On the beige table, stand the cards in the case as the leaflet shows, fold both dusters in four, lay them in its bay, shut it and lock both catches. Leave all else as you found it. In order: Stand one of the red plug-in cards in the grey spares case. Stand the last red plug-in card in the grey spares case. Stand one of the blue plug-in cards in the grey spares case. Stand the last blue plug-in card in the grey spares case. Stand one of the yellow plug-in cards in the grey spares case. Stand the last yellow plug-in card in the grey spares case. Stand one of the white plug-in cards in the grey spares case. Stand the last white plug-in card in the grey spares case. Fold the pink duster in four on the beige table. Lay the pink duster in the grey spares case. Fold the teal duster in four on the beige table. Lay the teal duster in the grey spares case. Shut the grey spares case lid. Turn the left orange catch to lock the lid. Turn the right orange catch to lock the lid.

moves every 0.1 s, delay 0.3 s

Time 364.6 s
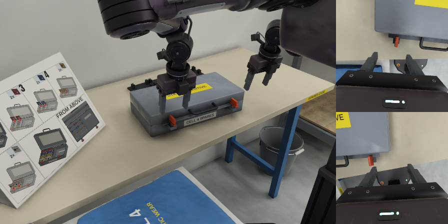C532 R585626501487597521588502547084e682589486 L506624454492599514588501547079e488526379

R505498501501500500500e505498495 L501498497
Re501502488
Re501503486
R507499501501500501509e508498490 L501497495502500501511
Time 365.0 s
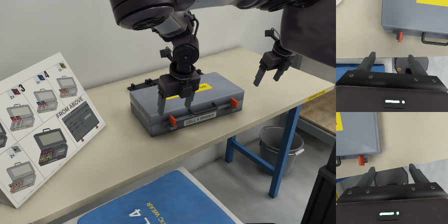C532 R592624503484595526588502547087e690584487 L507621449487597521588502547083e492521371

R518495504504500502500e522487498 L502492488505500503500
R520494504504500502500e522484503 L503491487505500503500
R511497501 L503494493503500502500e512496485
Le506506492
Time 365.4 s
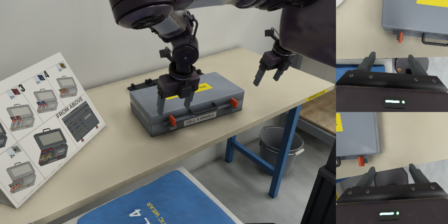C532 R594623504483595528588502547087e695582484 L506621448486596523588502547083e495517367

R499500501500500500500
R499500501 Le502506497
R501500500500500500504 L500500498500500500506e505508493
R506498500501500501500 L498496493500500502500e516512484
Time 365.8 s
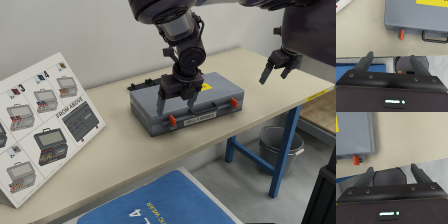C532 R598622505482594530588502547096e697580484 L507618445483595527588502547094e499517363

R511497501502500501500e512488506 L501494491502500502500e527520473
R510498501502500501500e510493504 L505496497503500501500e524521478
Re504499500 Le511513491
L501500501
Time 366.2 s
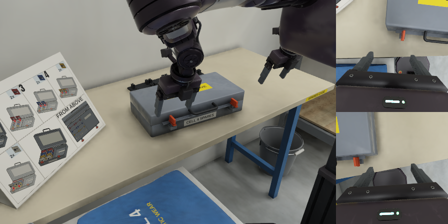C532 R598622506481593531588502547100e700577486 L505618444482595527588503547094e506522355

hold
hold
hold
hold
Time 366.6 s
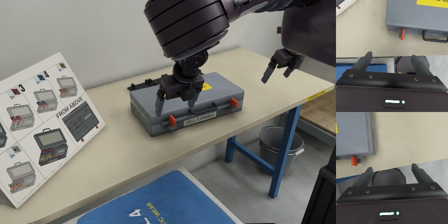C532 R600622506481593532588502547100e701577486 L506618444482594529588502547100e508525353

hold
hold
L501499500
hold
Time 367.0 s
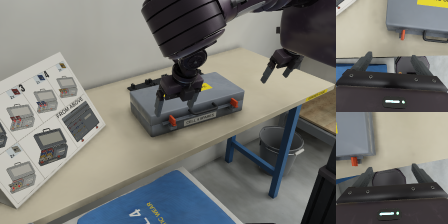C532 R600622506481593532588502547100e701576486 L506618444482594529588502547100e508525353

hold
hold
hold
hold
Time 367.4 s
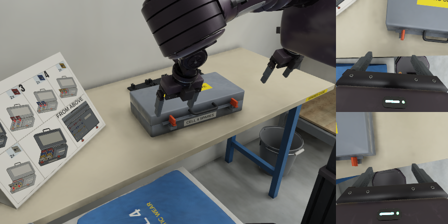C532 R600622506481593532588502547100e701577486 L506618444482594529588502547100e508525353

hold
hold
hold
hold
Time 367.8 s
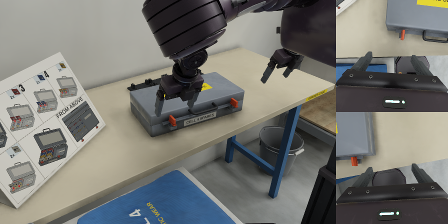C532 R600622506481593532588502547100e701576486 L506618444482594529588502547100e508525353

hold
hold
hold
hold
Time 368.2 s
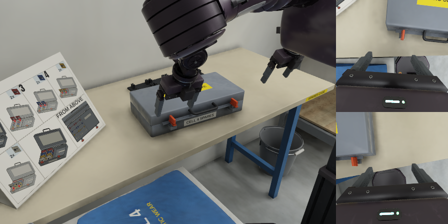C532 R600622506481593532588502547100e701576486 L506618444482594529588502547100e508525353

done
